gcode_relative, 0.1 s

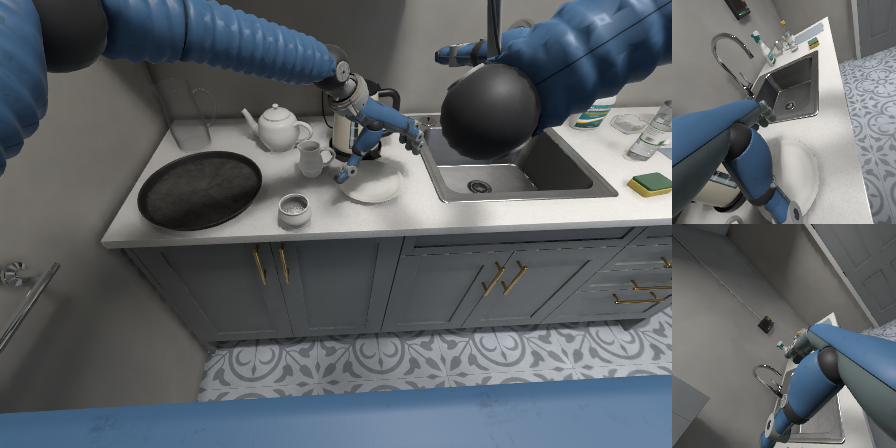R 627 -309 423, 97 -3 -25, -3 -100 0, 154, tips 26 -17 196, 37 167 199, 7 168 200, -22 168 194. L 771 -159 95, 0 1 -100, -50 87 1, 154, tips 26 51 172, 37 -200 172, 7 -201 174, -22 -201 167. Camera 102 -7 602, 68 -4 -74, -5 -100 0

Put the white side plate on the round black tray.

T2 G91 G1 X6.9 Y0.9 Z-0.9 A0.0 B-0.1 C-2.6 S153.6
